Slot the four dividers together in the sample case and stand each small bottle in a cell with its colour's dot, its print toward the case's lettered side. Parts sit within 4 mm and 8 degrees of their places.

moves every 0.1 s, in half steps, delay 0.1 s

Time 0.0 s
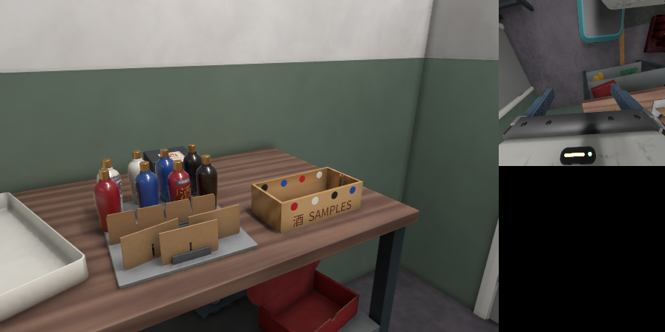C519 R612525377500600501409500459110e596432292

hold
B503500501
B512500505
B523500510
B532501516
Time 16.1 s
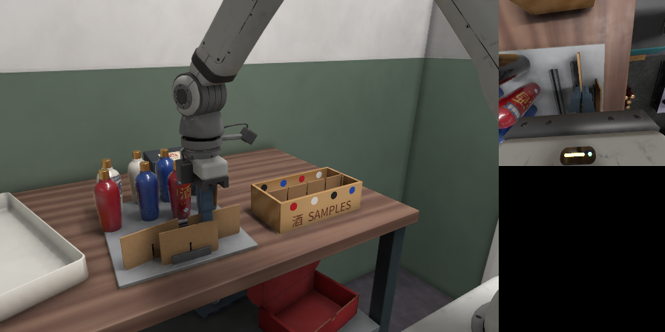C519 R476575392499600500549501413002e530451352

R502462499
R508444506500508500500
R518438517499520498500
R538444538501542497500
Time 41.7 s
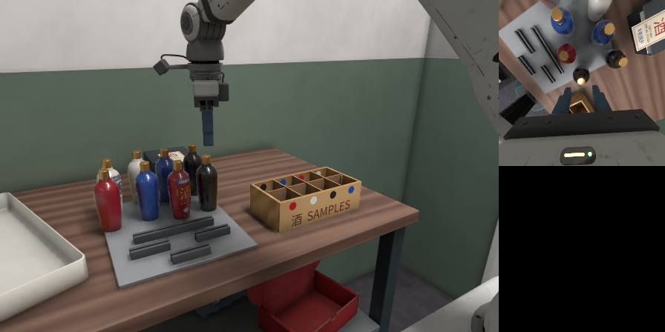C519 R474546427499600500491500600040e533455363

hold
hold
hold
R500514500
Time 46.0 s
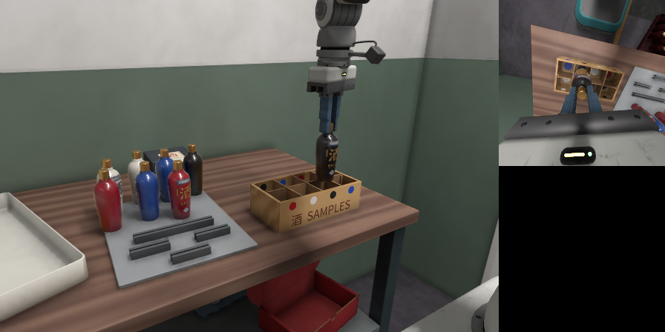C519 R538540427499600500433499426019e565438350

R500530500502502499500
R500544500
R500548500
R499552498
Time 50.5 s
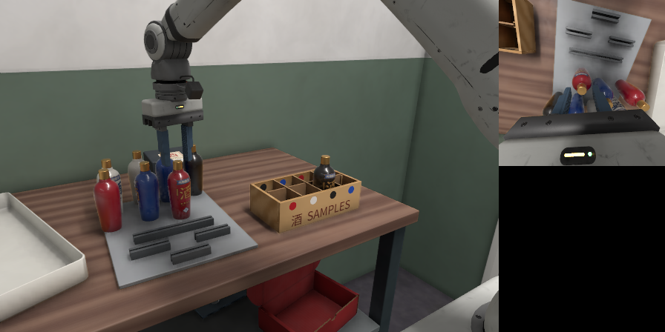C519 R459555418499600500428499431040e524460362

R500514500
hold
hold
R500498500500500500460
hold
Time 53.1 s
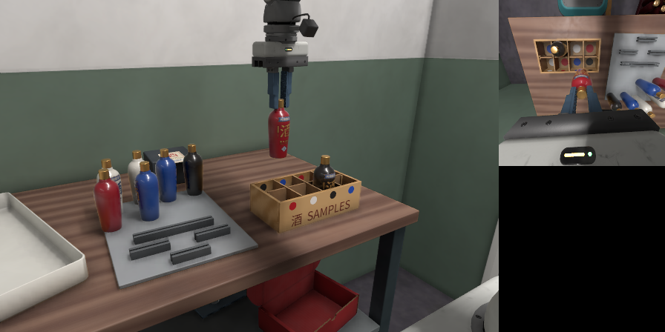C519 R515528435499600500417499444019e555443356

R579478523500506500500
R556492516
R533504510
R516506503
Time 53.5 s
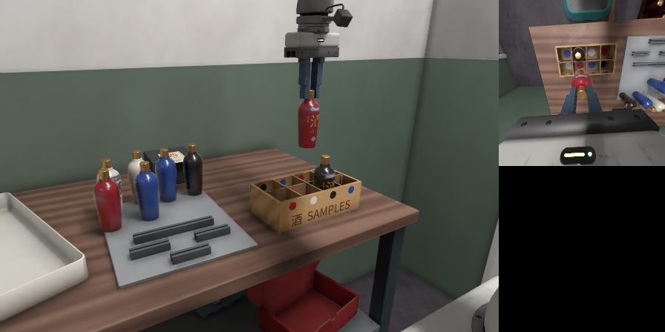C519 R530525439499600500416499446019e562441356

hold
R500498500
hold
R500500500
R500514500
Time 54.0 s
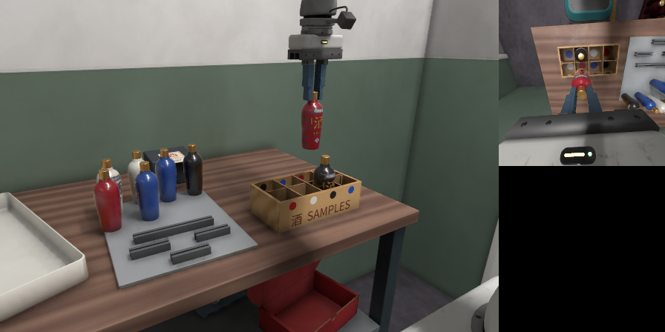C519 R531526439499600500416499446019e562441356

R498532501
R498552501
R500568500
R500574500
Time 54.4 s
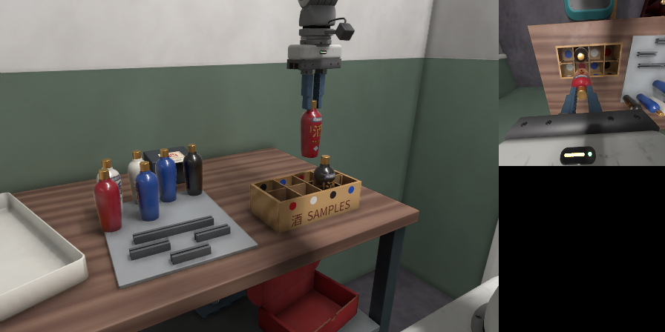C519 R531532439499600500416499446019e562442358

R499570498
R499564498
R500556500
R502548499
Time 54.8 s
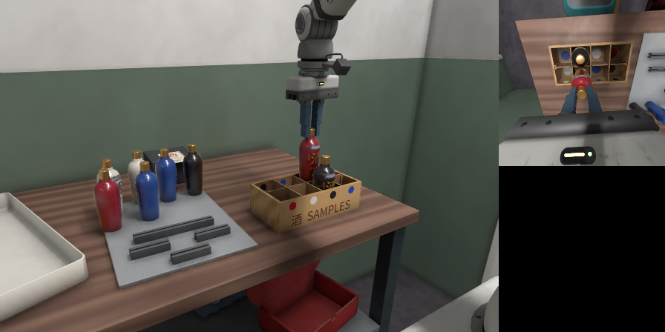C519 R530548439499600500416499446019e560445363

R500540500
R499530498
R499522498
R502512499
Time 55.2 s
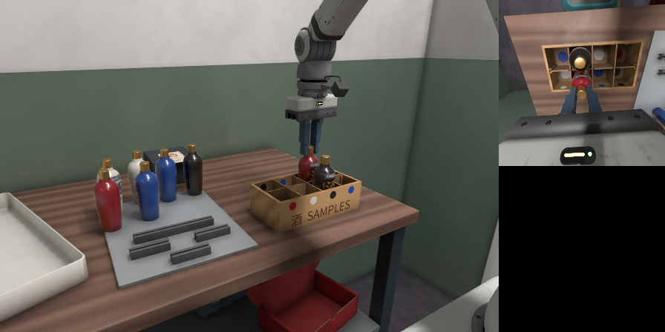C519 R530557439499600500416499446019e558448367

R502506499501500502521
hold
hold
hold
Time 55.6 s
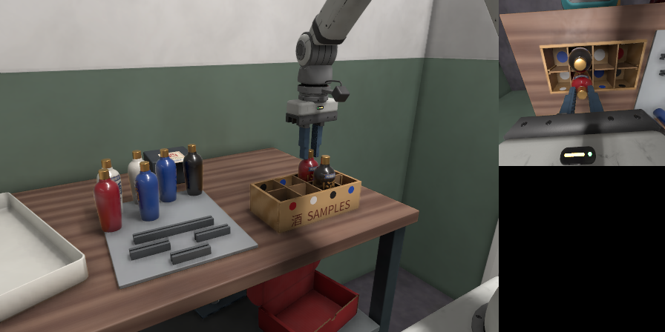C519 R531559439498600500416499446026e558448368

R500500500
hold
hold
hold
R500482500
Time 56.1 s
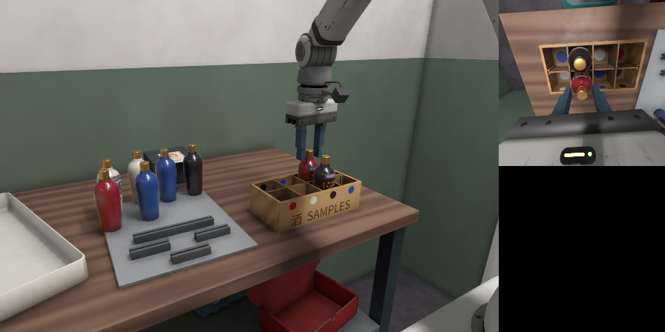C519 R531559439499600500416499446040e558448368

R498462501
R480446502502498499500
R458444505502494499500
R429456508499476498500
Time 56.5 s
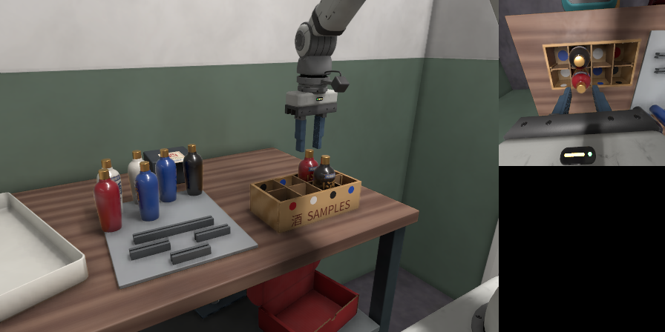C519 R529552440499600501416499446040e558447365

R409472513497458499500
R399486514498442501500
R399494512501430502500
R399496512501422502500
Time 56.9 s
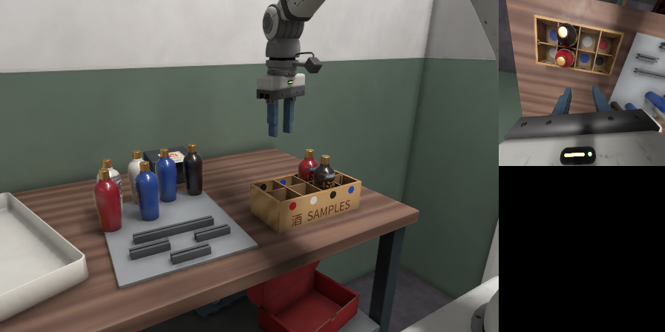C519 R511545442499600500434499425040e551450367

R397496514500418500500
R397496514500418500500
R399496514500420500500
R401498513501428502500
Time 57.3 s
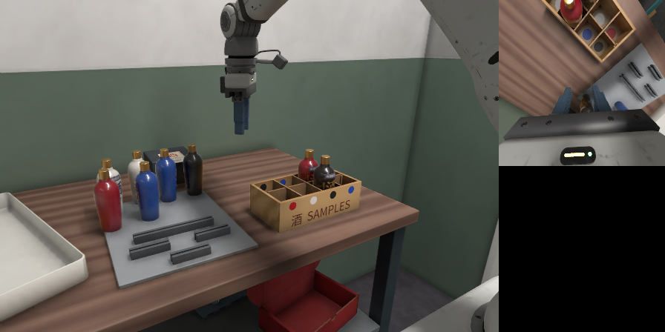C519 R489544445499600500488500401040e539458372

R403502512501438502500
R415504511501452502500
R431508508500468500500
R454512507500484500500
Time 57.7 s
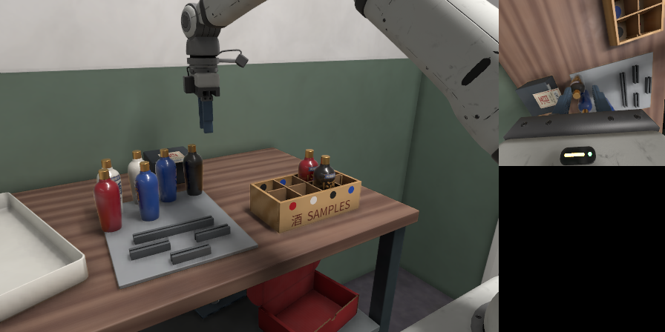C519 R469544447499600500534500406040e527470377

R472516505
R488510502
R496502499501500502500
hold
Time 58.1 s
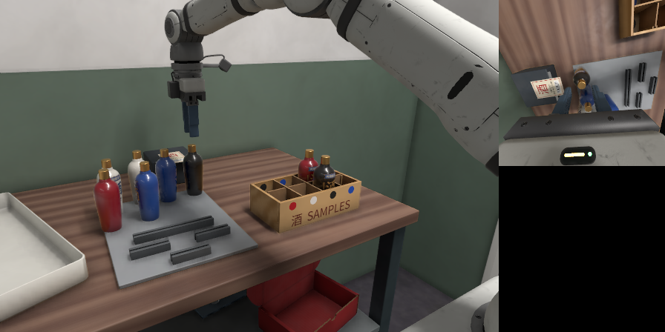C519 R462547449500600499541500409040e522477379

hold
R500514500
R500528500
R500540500
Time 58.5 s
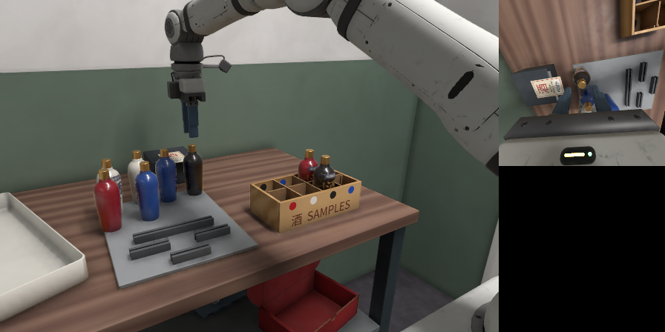C519 R462548448499600500541500409040e522477379

R502540499
R502534499
R500524500
hold
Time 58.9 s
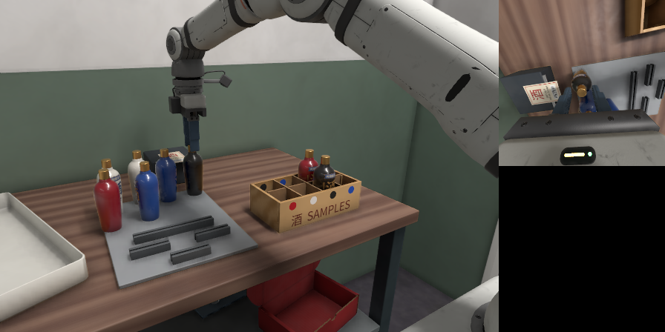C519 R462556449499600500541500409040e522479380

hold
hold
R500500500500500500460
hold
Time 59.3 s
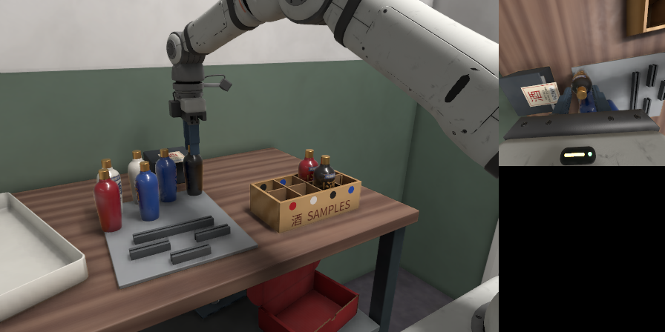C519 R462558448499600500541500409040e522479380

hold
hold
hold
hold
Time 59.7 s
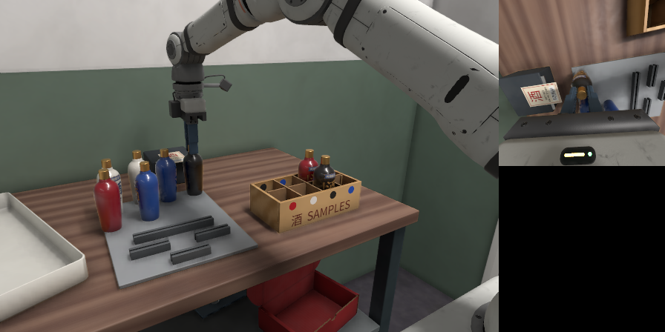C519 R462558449499600500541500409019e522479380

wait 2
R502480499500504500500
R505460496500514500500
R530446484500538500500
R560446470500562500500
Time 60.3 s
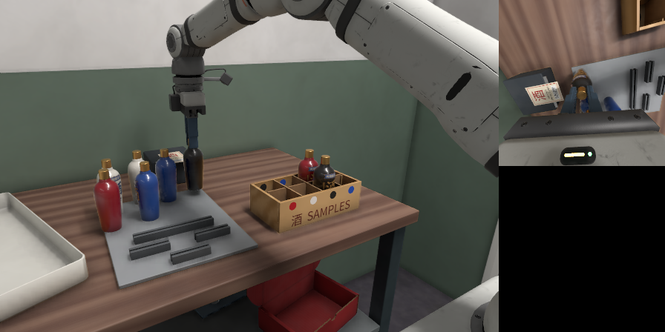C519 R463553448499600500534500406019e522478380

R581452459500582500500
R588462455500596500500
R588470455500602500500
R586474455497602499500
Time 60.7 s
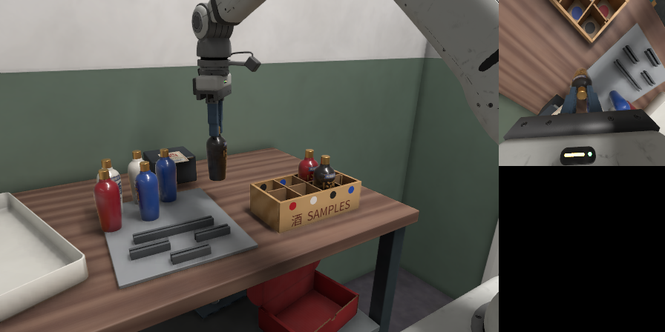C519 R480544439498600500471500404019e534460371

R587474457497600499500
R585476458500596500500
R579482460500580500500
R568488463500560500500
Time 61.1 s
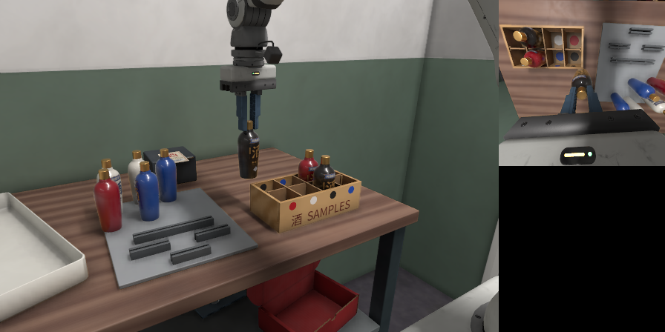C519 R498540430498600501415499447019e546448360

R549500476500540500500
R530506484500524500500
R515506493
hold
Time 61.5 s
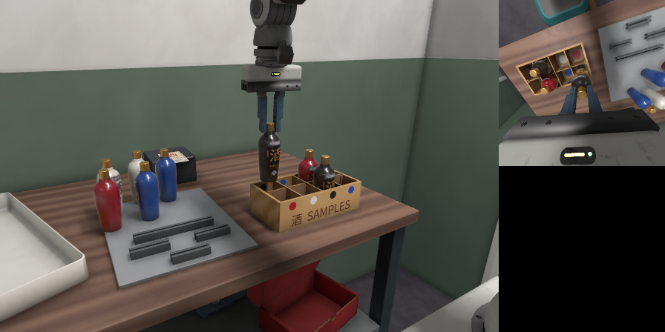C519 R507540425498600501404499471019e553442354

hold
hold
R500514500
R500532500
R500544500
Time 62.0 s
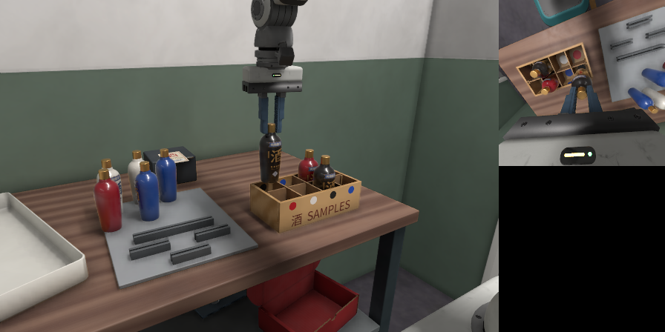C519 R508541425498600501404499471019e553443354

R499550498
R499552498
R500548500
R502540499
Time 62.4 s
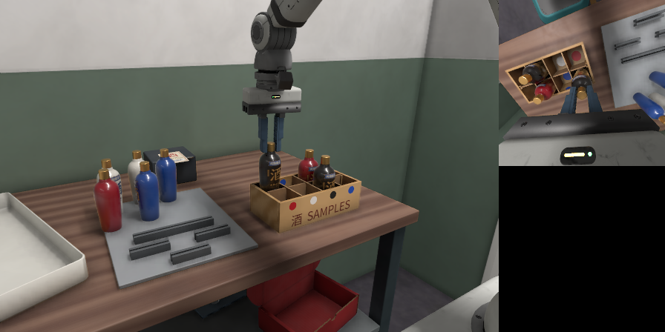C519 R507552425498600501404499471019e550445358

R502528499
R500514500
R500506500500500500521
hold
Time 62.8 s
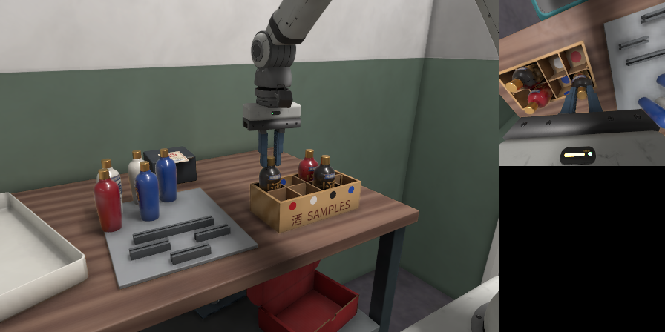C519 R507559425499600501404499471019e549447361

hold
hold
hold
hold
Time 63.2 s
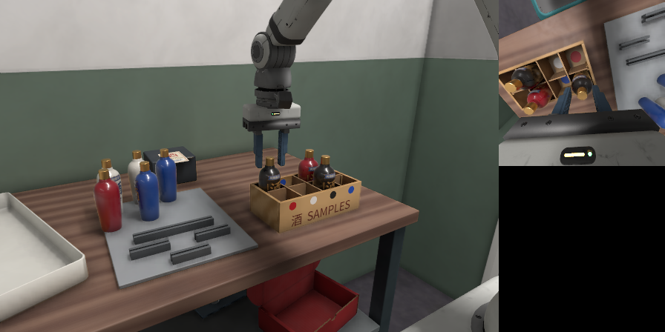C519 R507559425498600501404499471040e549447361

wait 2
R499480498
R497458499500502500500
R480436496500514500500
R456430493500528500500
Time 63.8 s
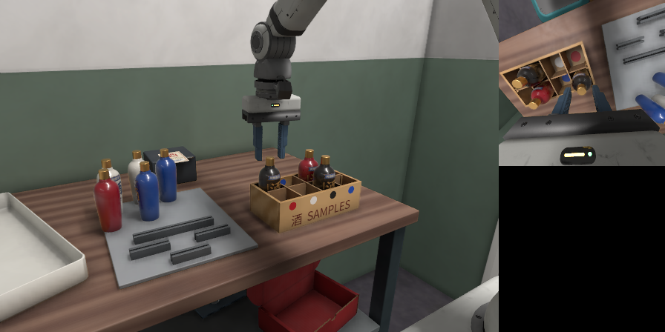C519 R507553425499600501404499473040e550446359

R423444489500546500500
R401468486498560501500
R388488486498572501500
R388498484500578500500
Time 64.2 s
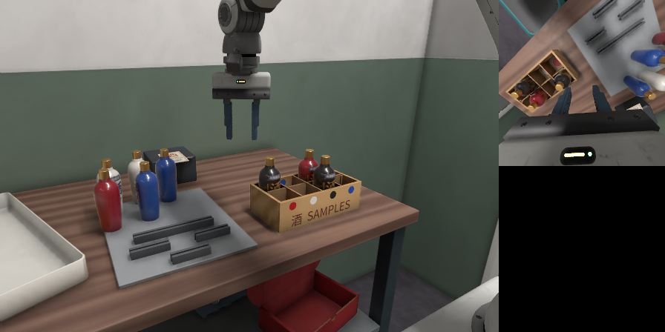C519 R489543423499600501400499509040e545446357

R388500484500582500500
R388502484498584501500
R388504484498580501500
R389506483501572502500
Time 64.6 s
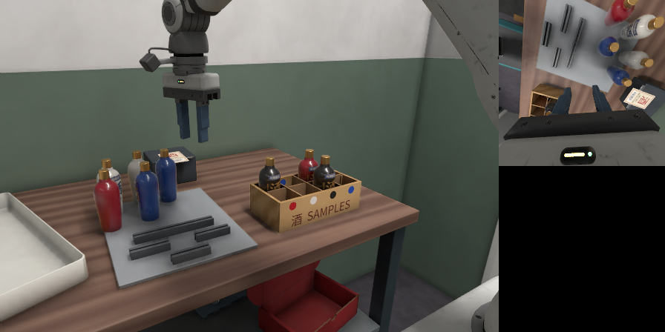C519 R465543419500600500423500564040e532454359

R403508485501560502500
R419512489501546502500
R443516493501528502500
R467518494500516500500
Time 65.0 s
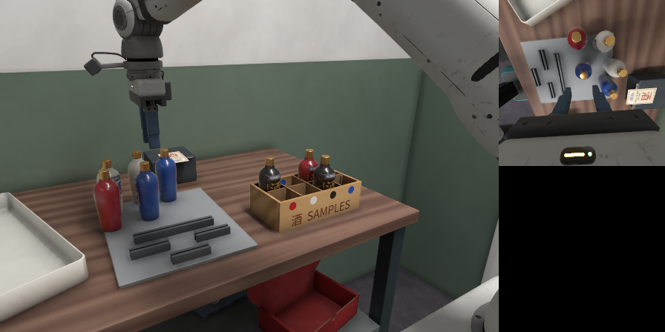C519 R446545416500600500455500589040e519464362

R487510498
R496504499
R500498500501500502500
hold
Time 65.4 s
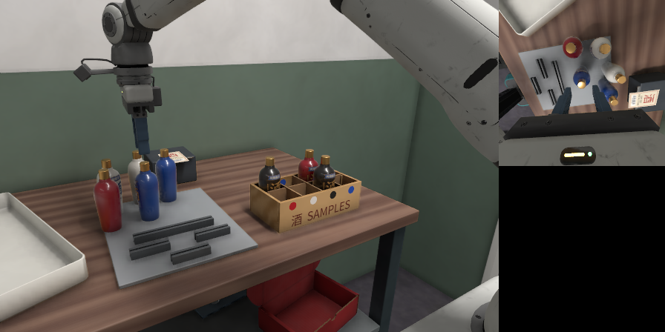C519 R443547416500600500459500591040e515468362

hold
R500514500
R500530500
R500540500
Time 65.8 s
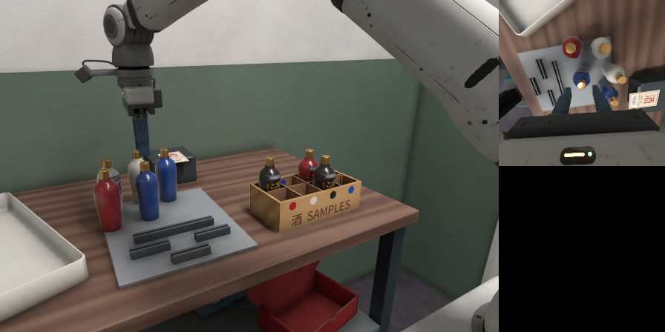C519 R443549416499600500459500591040e515468362

R500540500
R502534499
R502524499
R502512499
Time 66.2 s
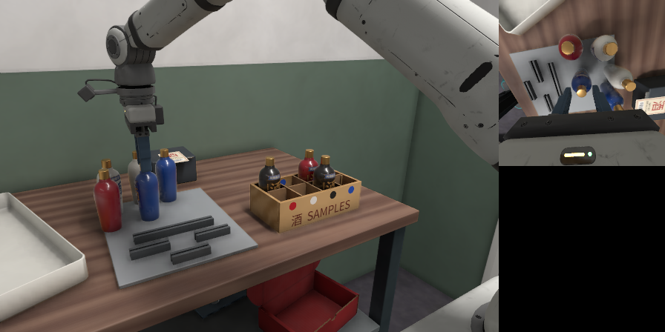C519 R443557416499600500459500591040e514470363

hold
hold
R500498500500500500460
R500500500
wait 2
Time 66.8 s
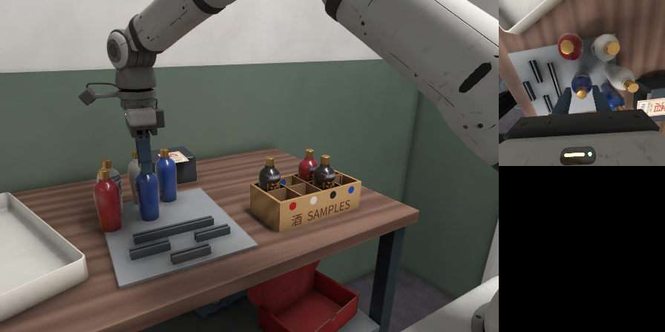C519 R443558416499600500459500591040e514470364

hold
hold
hold
hold
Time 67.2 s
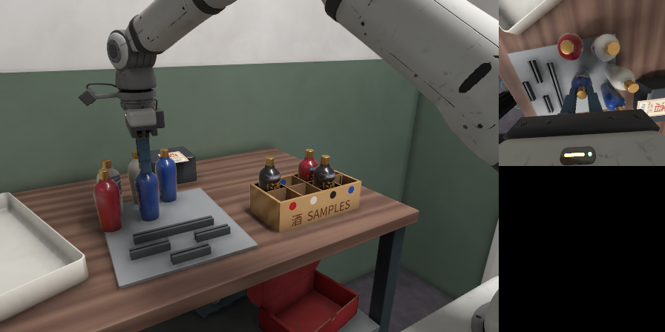C519 R443558416499600500459500591019e514471364

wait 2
R499480498
R500458500
R504430501
R515412501
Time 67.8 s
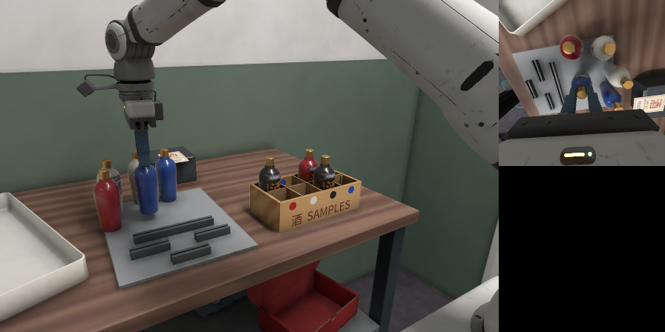C519 R443552416499600500459500591019e514469363

R533404504
R551410509500498500500
R574428514500486500500
R589448515500470500500
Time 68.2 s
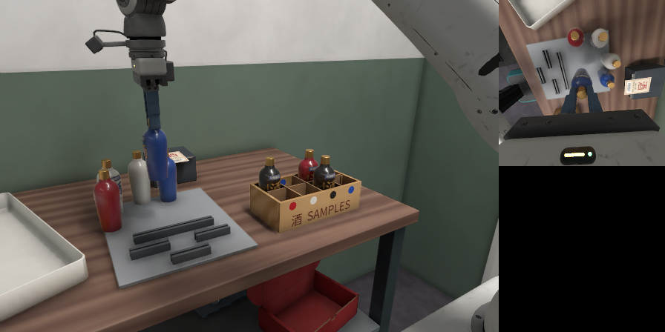C519 R451533417499600500457500590019e521461360

R600466516500458500500
R604478517500448500500
R605484519499440498500
R605484519499436498500
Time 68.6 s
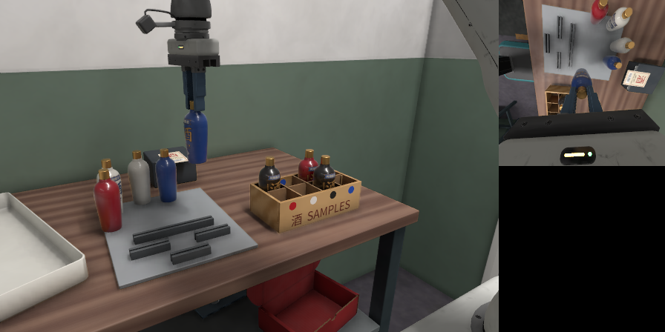C519 R472527421498600500430499571019e535451357

R604486517500432500500
R607486518500430500500
R607486518499428498500
R605486519501426497500
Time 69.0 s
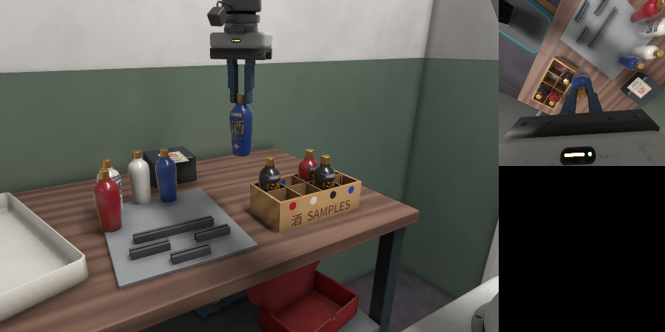C519 R495524425499600500404499528019e548444354

R605486519502428499500
R606484516500430500500
R606486516499434498500
R605488519499438498500
